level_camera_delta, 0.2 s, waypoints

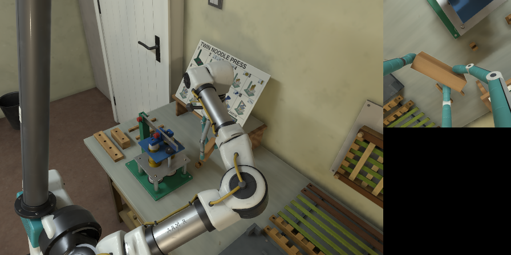R 97 702 740, 1 100 1, 48 -1 88, 56, tips 0 -67 199, 16 8 203, -16 8 203. Base. Camera 929, 3 64 77, 100 -4 0

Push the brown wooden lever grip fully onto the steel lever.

R500486474499477500485t500505500i488495497m511495497 B500500500
